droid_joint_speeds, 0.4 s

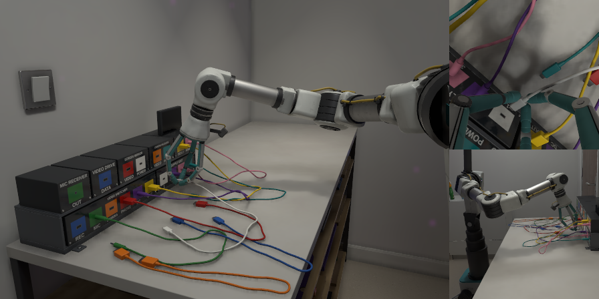R joints 77 55 -56 86 -112 87 102, 698 -318 45, 35 1 -94, -22 97 -8, 9, tips 0 -12 199, 7 6 198, -8 8 199. Torso joints 245. Base. Camera 199 548 393, 37 -89 -25, -93 -38 -1

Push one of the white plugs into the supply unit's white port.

[0.02, -0.01, -0.05, 0.11, -0.19, -0.03, 0.11, 1.00, 0.000, 0.000, 0.000, 0.000, 0.000, 0.000, 0.000, 0.000, 0.000, 0.000, 0.000, 0.000, 0.000]
